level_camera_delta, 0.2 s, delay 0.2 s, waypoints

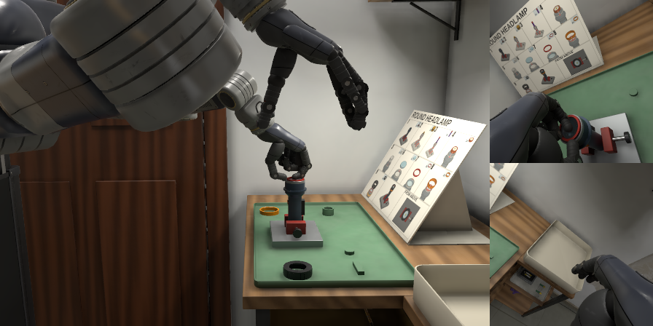R 82 56 581, 0 100 0, 100 0 -1, 96, tips 15 -12 123, 21 106 124, 4 106 125, -13 107 122, -28 104 102. L 95 235 982, 0 100 0, -94 0 -34, 4, tips 17 -33 106, 18 -61 108, 6 -43 73, -10 -41 64, -21 -40 57. Base. Camera 372, 0 19 98, 100 2 0

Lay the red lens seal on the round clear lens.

R500500499 L500497501500500500501t500500501i500500500m500500502r500500502l500500502 B500500500
